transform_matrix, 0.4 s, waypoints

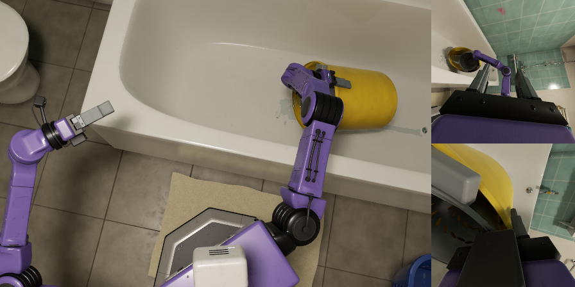R 331 -721 357, -51 -75 -43, -8 -46 89, 34. L 554 -5 759, -5 -100 -6, -35 -4 94, 55. Camera 168 -53 1715, 17 -13 -98, -55 -84 1
right matrix: 0.858 -0.079 -0.508 0.331 -0.484 -0.455 -0.747 -0.721 -0.172 0.887 -0.429 0.357; gripper: 0.034
left matrix: 0.936 -0.348 -0.048 0.554 -0.066 -0.041 -0.997 -0.005 0.345 0.937 -0.062 0.759; gripper: 0.055

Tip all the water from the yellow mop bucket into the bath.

right matrix: 0.856 -0.071 -0.512 0.331 -0.489 -0.429 -0.759 -0.720 -0.166 0.900 -0.402 0.361; gripper: 0.000
left matrix: 0.936 -0.349 -0.048 0.553 -0.065 -0.039 -0.997 -0.004 0.346 0.936 -0.059 0.759
